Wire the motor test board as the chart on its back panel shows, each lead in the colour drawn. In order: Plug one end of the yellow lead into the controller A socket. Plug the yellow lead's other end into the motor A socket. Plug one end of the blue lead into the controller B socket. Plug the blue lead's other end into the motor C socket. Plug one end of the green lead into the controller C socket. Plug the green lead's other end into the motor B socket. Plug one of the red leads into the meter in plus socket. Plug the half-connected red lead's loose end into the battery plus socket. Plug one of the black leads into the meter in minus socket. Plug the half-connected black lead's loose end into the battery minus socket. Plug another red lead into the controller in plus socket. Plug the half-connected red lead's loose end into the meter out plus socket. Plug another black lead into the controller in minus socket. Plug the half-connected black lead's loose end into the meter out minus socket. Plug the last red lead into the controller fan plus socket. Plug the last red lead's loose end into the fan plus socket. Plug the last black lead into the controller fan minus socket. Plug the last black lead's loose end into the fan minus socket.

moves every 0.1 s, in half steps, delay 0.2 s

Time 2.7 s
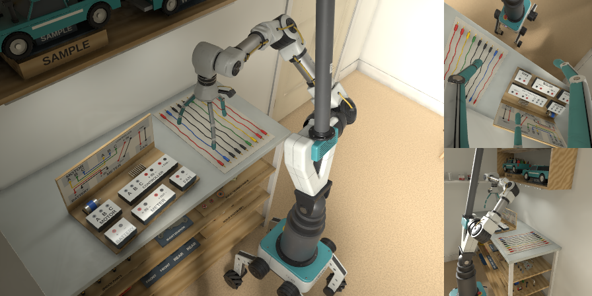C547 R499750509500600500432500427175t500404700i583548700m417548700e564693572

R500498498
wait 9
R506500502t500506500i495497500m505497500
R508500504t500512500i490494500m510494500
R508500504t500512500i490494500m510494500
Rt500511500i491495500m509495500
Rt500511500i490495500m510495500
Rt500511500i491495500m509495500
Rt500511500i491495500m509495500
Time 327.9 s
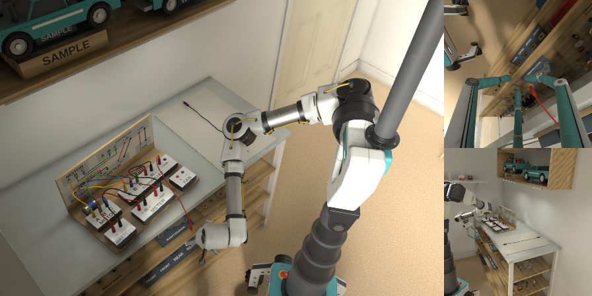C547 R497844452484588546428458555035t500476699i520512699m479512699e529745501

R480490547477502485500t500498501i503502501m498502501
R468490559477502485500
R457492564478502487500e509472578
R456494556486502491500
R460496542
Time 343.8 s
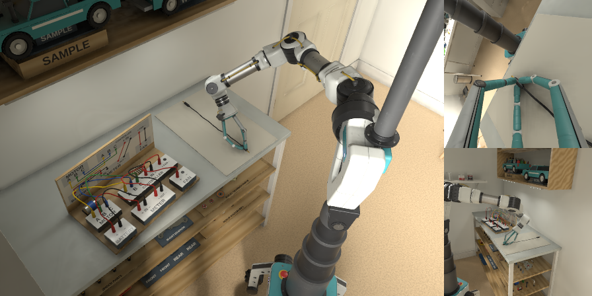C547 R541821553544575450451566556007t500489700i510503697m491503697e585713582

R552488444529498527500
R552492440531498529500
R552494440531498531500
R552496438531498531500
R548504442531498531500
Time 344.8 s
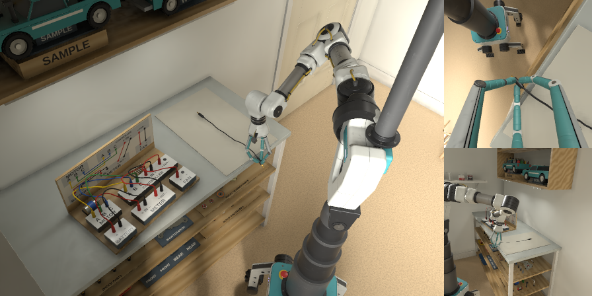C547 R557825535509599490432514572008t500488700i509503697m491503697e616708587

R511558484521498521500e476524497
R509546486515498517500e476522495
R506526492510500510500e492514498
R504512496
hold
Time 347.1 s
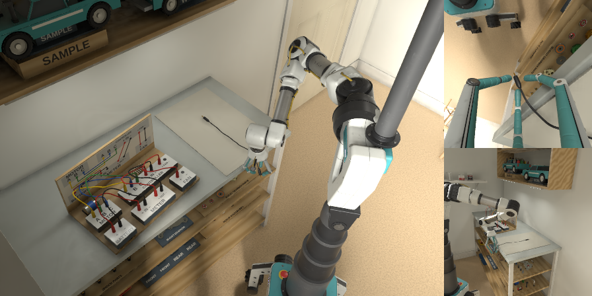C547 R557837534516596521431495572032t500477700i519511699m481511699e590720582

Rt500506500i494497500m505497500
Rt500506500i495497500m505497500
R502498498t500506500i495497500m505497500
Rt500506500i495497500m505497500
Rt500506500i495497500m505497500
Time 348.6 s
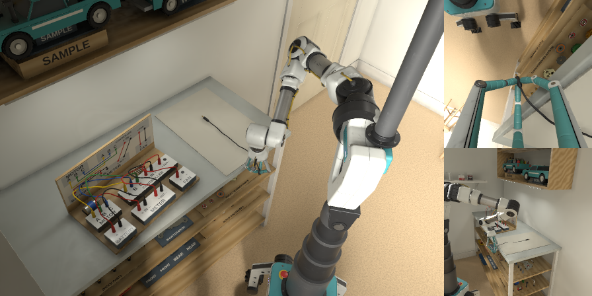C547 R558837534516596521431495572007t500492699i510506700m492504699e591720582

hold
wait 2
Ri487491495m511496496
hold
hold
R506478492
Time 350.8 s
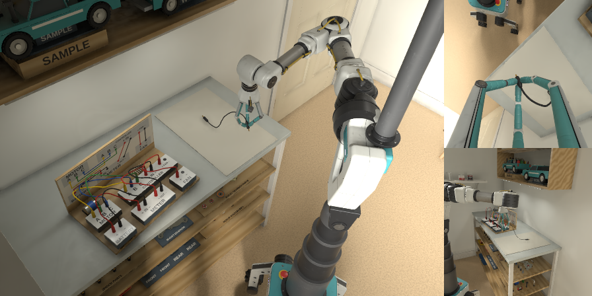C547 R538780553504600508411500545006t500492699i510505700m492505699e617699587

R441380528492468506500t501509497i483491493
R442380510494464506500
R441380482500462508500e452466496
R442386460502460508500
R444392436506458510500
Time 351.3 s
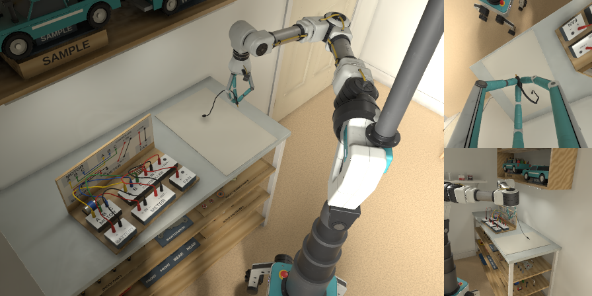C547 R525755559498600503403498522006t500492699i510506700m492505699e612695587

R447402420506456510500
R448414406508456510500
R446424400508456510500
R442440392506456508500
R440452386504456506500e415458471
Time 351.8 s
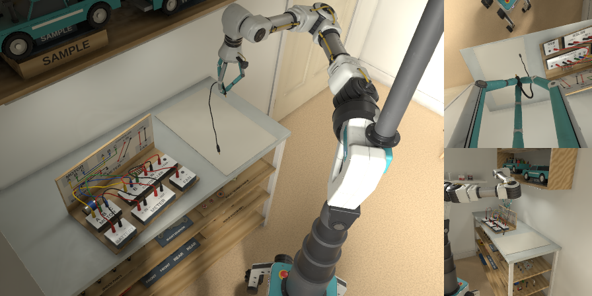C547 R513735543490599505401490490006t500492699i510506700m492505699e595685585

R443470380504456506500
R451484376504456504500
R467494371502456504500
R487498367500458504500
R509502366500460502500e443480466
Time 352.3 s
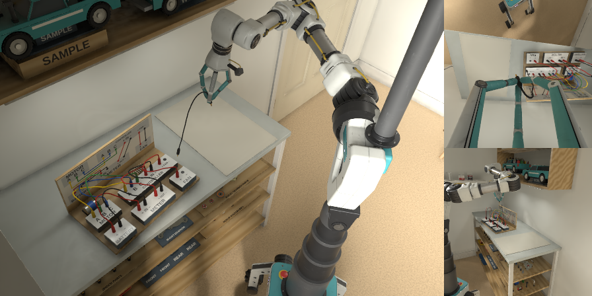C547 R500729518485599504410488458006t500492699i510506700m492505699e575677577

R525504365500460502500t501508497m511493495
R539506367500462500500
R547512370498464500500t501508497i482491492
R553524378500464498500
R553542386500464498500e448500460
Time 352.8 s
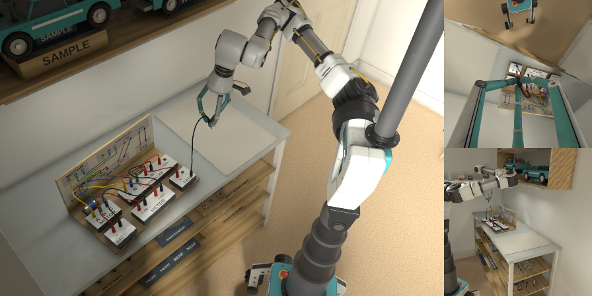C547 R504730490483599500426487434006t500492699i510506699m492505699e561673568

R546568400502464496500e445516462
R537592417504464494500e445532464
R526614445506468492500e451552472
R517624469506472490500e461564480
R508630488506476490500t501509497i484491493m512495495
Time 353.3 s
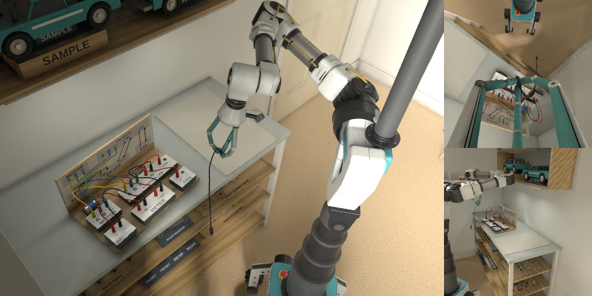C547 R513745470486599499445492417006t500492699i510506699m492504699e548676558

R500632504506478492500
R487628520506480494500
R473622535504482496500
R454604554500484500500t501509497i483490493m513495495
R439586570494486504500e550552552
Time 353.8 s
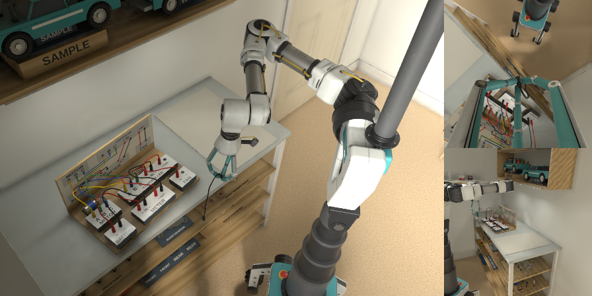C547 R512773471493600502459499409006t500492699i510506699m492505699e543692557

R425560585490488508500t501510497m514494495e562538556
R416540593488490510500t501511496i482490492m514494494e568526559
R412526597486494511500t501511496i481489492m515493494e568518555
R410518597485494513500t501511496
R408512596485496513500t501511496
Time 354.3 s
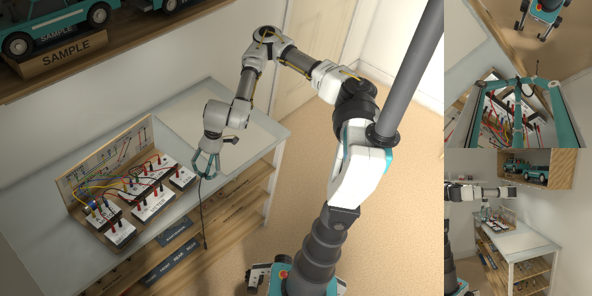C547 R496787489489599494467491406006t500492699i510506699m492505699e555700568

R408512598485496513500t501511496
R408512598486496511500
R406514598486494511500
R408516596486494511500e516512509
R412520591486496511500e506516502
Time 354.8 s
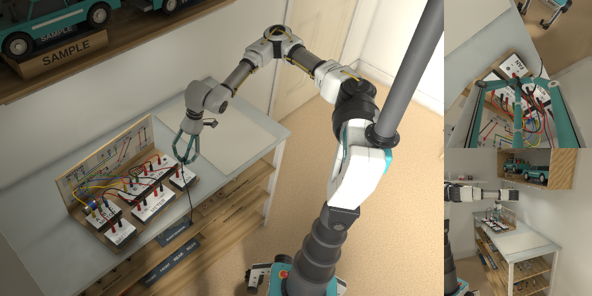C547 R476791510482597482472478407006t500492699i510506699m492505699e564704574

R425532579490498510500e496516496
R440544562494498508500
R458550542
R473544527
R487528514500500502500
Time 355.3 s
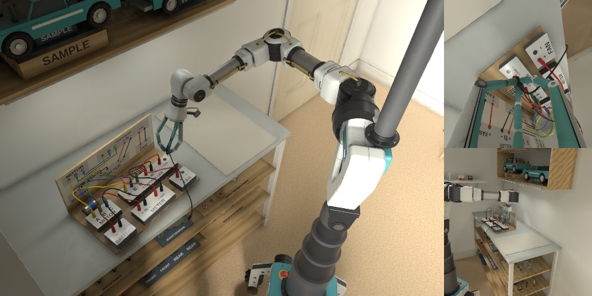C547 R460798526477594474476469408006t500492699i510505699m492505699e562707572

R496512504
hold
hold
hold
hold
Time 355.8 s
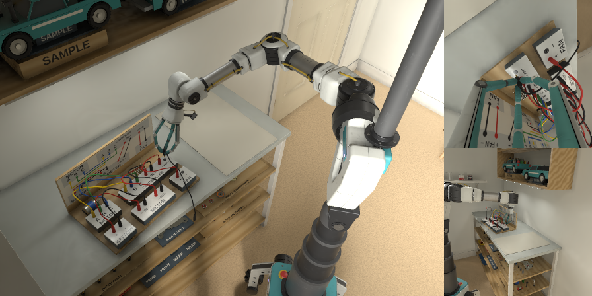C547 R458802528476594474476468408006t500492699i510505699m492505699e561709571

hold
hold
hold
hold
R506502500
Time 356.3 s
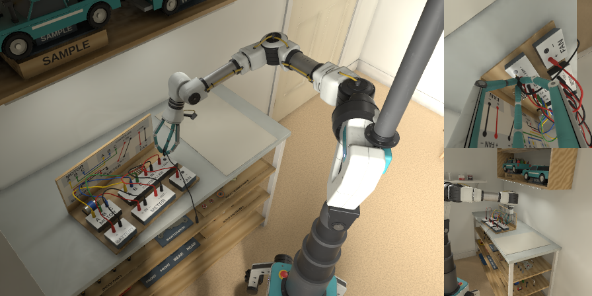C547 R458802528476594474476468408006t500492699i510505699m492505699e561709571

R508508500
R508510500
R502510498
R498508496
R496506494
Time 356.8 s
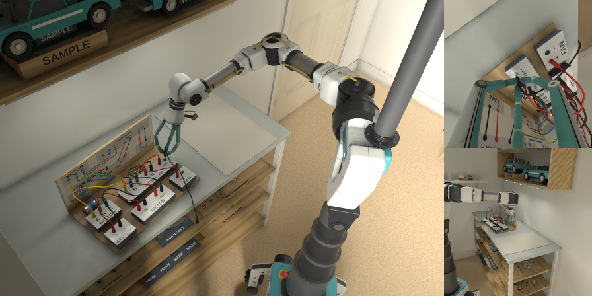C547 R459804528476594474476468408006t500492699i510505699m492505699e561710572

R498506494
R500506496
R502504498
hold
hold
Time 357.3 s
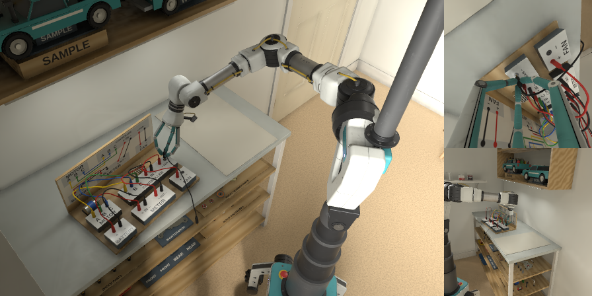C547 R458806527476594474476468408006t500492699i510505699m492505699e561711571

R500498496508500490500t501513495i475487488m518492492
R496498494519500481500t501517493i471484485m523489489
R494498492527500475500t501518493m524488489
R492498490531500473500t501518493
R496498492533500473500t501517493e424482435
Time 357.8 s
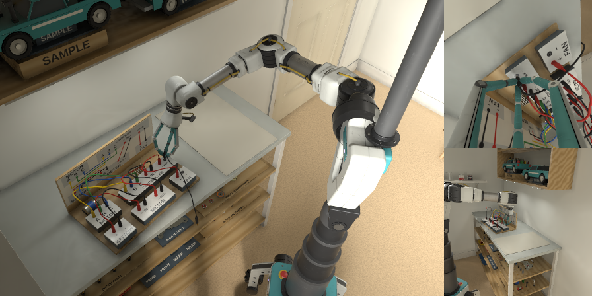C547 R458806527484597481474478406005t500493698i510506699m493505698e554710567

R496498492531500473500t501517493
R498504494523502481500t501517493
R502510498t501517493
R506516502t501517493
R508522502t501517494
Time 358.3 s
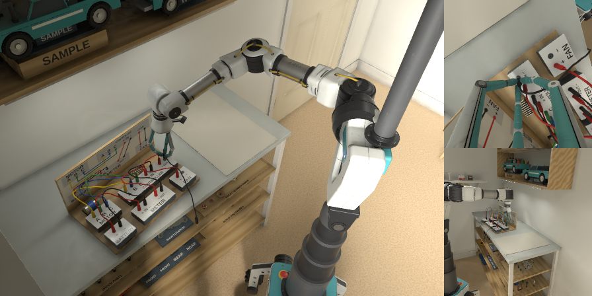C547 R458807527500600499472499404005t500493698i510506699m493505698e542707555

R506524502t502517494m523489490
R506524502t502517493
R506526502t502517493
R506530502t502517493
Rt502517493
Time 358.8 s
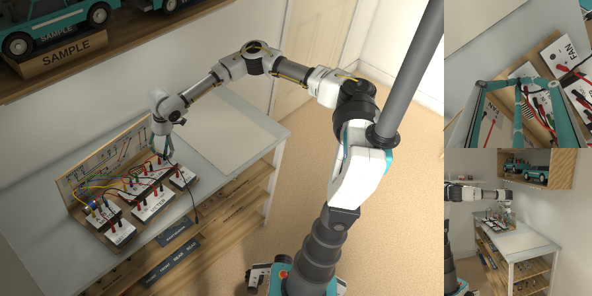C547 R458810527500600500472500404004t500493699i510506699m493505698e542709555

Rt500519492i473484488m523486489
R508522500
hold
hold
R506514500t500514495i480488492m518490493
R504508500t500505498i493496498m506496498
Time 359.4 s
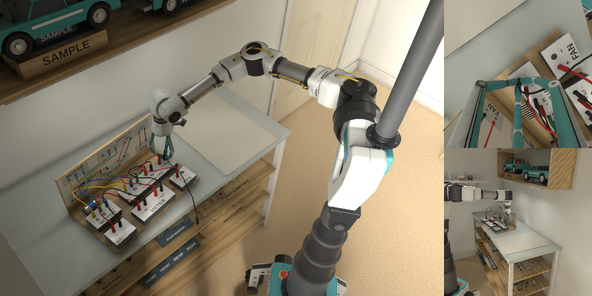C547 R458810527499600500472500404004t500494698i510506699m493504698e542709555

R504500500500500500500t500499500i501500500m500500501
R504488502t500498500i501500500m499500500
R512464508500504502500t500498500i501500500m499501500
R521438519502510502500t500497500i501500500m499501499e521468529
R539424526506524502500t500493500i504502499m497502499e536454541
R555428524508534502500t500487501i509505500m490506500
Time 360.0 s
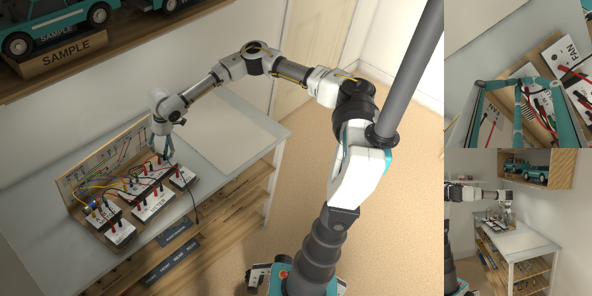C547 R458808529500600500471500404010t500492698i512507699m489506699e544707557

R568448495510542504500t500488501
R574468461510544506500t500492501m493504501
R579480429510546508500
R579484415508546508500
R580486411508546508500t500499500e510496508
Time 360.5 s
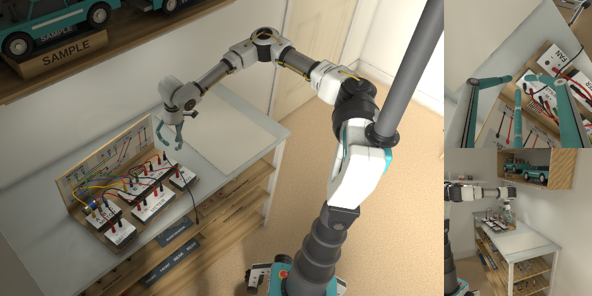C547 R471796529497600507447504415034t500477699i521512699m480512699e552700566

R580488411508546508500e500496500
R580488411508546508500e492498494
R580490409508546508500e483502485
R576494411508546510500e475506479
R570496411508546510500
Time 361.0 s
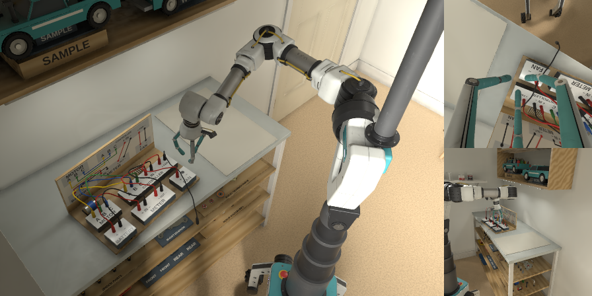C547 R487793511493599515421504438035t500476699i521512699m480512699e552700565

R560502410508546512500
R550510408506546512500
R538522405505546514500
R530530405505546514500
R522536405505544516500
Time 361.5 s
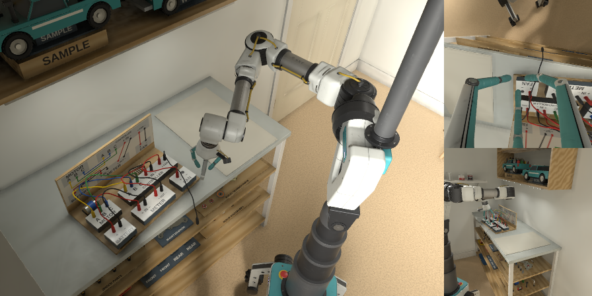C547 R500794493491597523405499468035t500476699i521512699m480512699e542704556

R520538405505544516500e445546414
R516540407505544518500e449544410
R516542409505544518500
R513550414505544518500
R511558424505544518500
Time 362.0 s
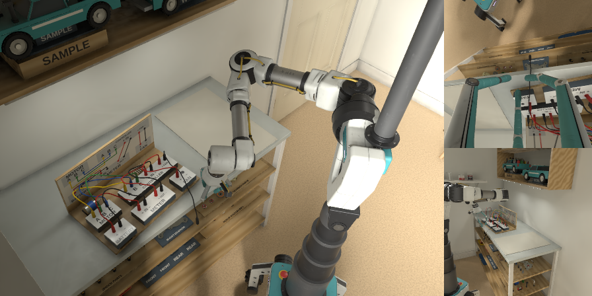C547 R504802473489595530401488500035t500476699i521512699m480512699e529713536

R506570438505544520500
R502580448505542522500
R500594460503542522500e501572436
R495606472503540522500e508572442
R491614486503540522500e516574451
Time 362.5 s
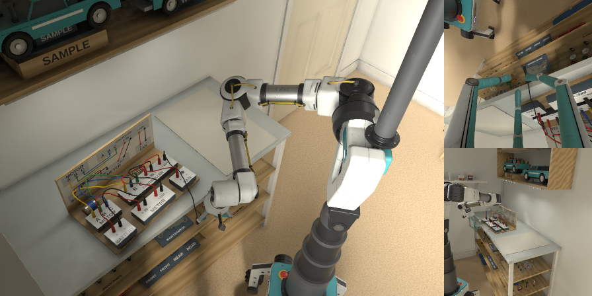C547 R505816460487591539409474531035t500476699i521512699m480512699e525728518

R488614494503538522500e522576455
R490598498503530518500e521562465
R492572500501522514500e517546475
R496542500
R498518500500506504500
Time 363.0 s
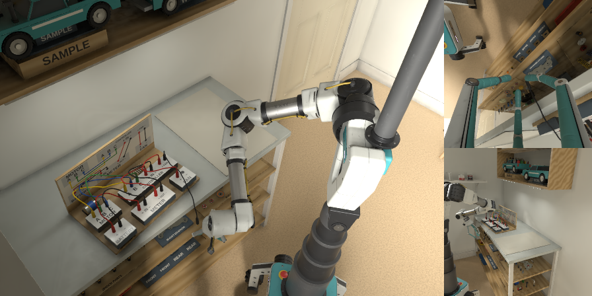C547 R502839458485588545425460553035t500476699i521512699m480512699e529742508

hold
R502498498
hold
hold
hold
R495500518496500496500
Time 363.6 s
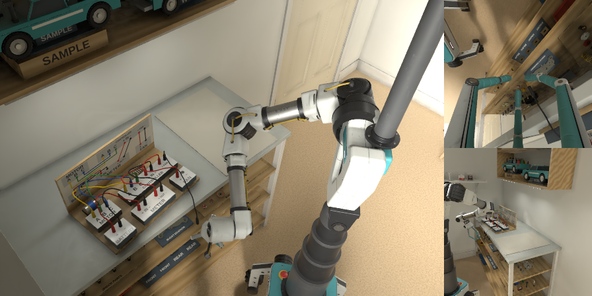C547 R502843458485588546428458556035t500476699i521512699m480512699e529744507

R486500541490502490500t500505499i494497499m506497499
R471500571489502486500t500501500i499500500m500500501
R459500582487502485500m499500500e507470580
R455498574490502490500
R458496556
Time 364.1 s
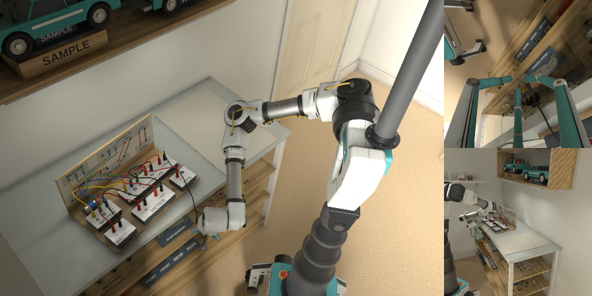C547 R498844467491591541426467558032t500477699i519511699m481511700e531741518

R473496531
hold
hold
R500498498
hold
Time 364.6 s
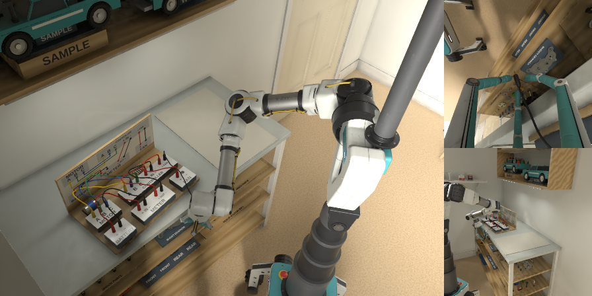C547 R493843475494592539426470560033t500477699i520512699m480512699e531738523

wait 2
R502498494t500505500i497498500m504498500
R502498492
Rt500505500i497498500
R500498494t500505500i497498500m504498500
Rt500505500i497498500
Rt500505500i497498500m503498500
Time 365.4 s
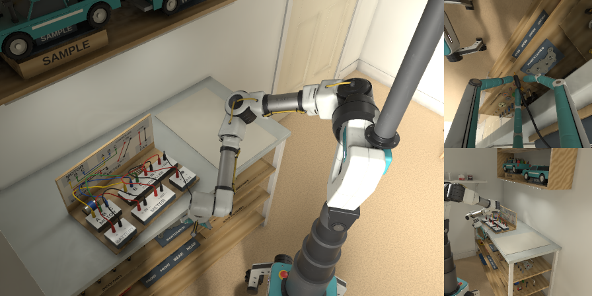C547 R493843474494592539426470560024t500482699i517510699m483509699e531739522

Rt500505500i497498500m503498500
Rt500505500i497498500m503498500
Rt500505500i497498500m503498500
Rt500505500i497498500m503498500
Rt500501500i501500500m504498500
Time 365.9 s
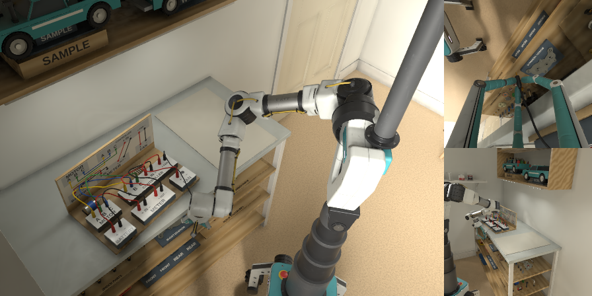C547 R493843474494592539426470560011t500491700i512507699m488507699e531739522

Rt500503499i496498499m504498499
Rt500508497i489494496m509495496
Rt500511495i484491494m512493494
hold
Ri485491494m512494495
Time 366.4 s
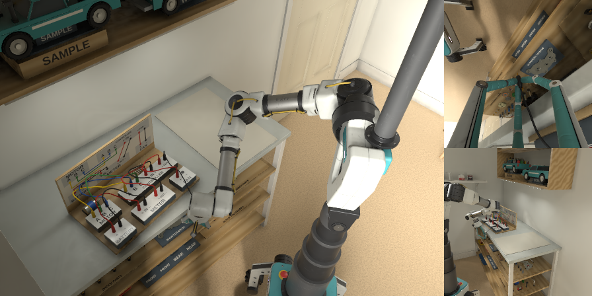C547 R493843474494592539426470560007t500494699i511507699m491505699e531739522

hold
R508490492i484490493m513494495
R517480483t500510497
R525456479500494500500
R527424483498484500500i483490493e493460526
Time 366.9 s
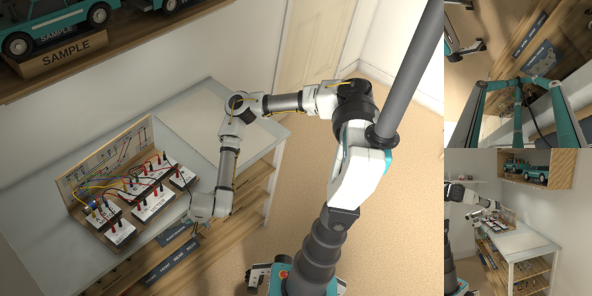C547 R493843473494592539426470560006t500494698i511506699m491505698e531738522

R522396495498474500500t500510496m514494495e492438546
R516378507496466500500e496424558
R514372513496464498500e500420562
R511370516496462498500e505416564
R509370518498462500500e510416562
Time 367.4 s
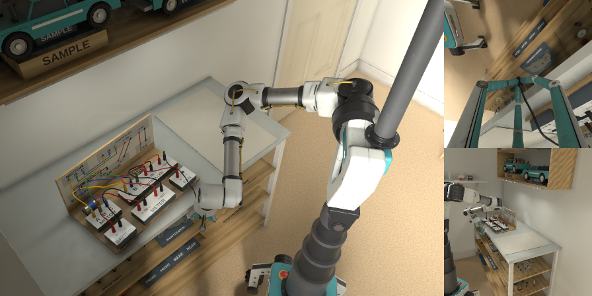C547 R497825472488593535417471548006t500495698i511506699m491505698e530726531

R507370520496460500500e516414561
R501378530496460500500
R492392544496458498500
R477414565496458500500
R465440585496458500500
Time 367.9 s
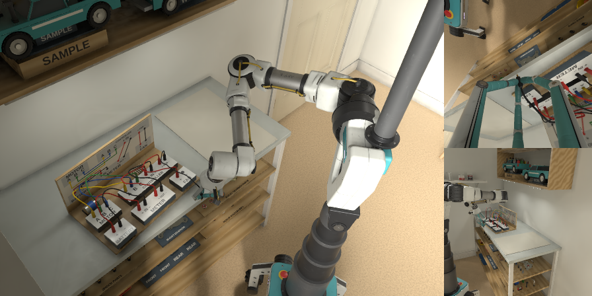C547 R497798476478594527407472523006t500495698i511506699m492505698e534709545

R452468600496460500500i482490492
R444488610496462500500e587480587
R442506610498464500500e583484577
R442516604498466502500
R453534586498472500500
